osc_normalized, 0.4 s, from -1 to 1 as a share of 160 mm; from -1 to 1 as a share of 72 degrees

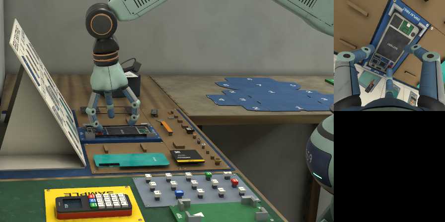R 572 -57 42, -15 -11 -98, -12 99 -9, 75, tips 0 -45 147, 39 23 146, -39 23 147. Base. Camera 622 1274 435, -13 -96 -26, -99 12 6

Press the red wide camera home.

[-0.002, -0.006, -0.076, 0.000, 0.000, 0.000, -0.05, 0.000, 0.000, 0.000, 0.000, 0.000, 0.000, 0.000, 0.000, 0.000, 0.000, 0.000, 0.000]
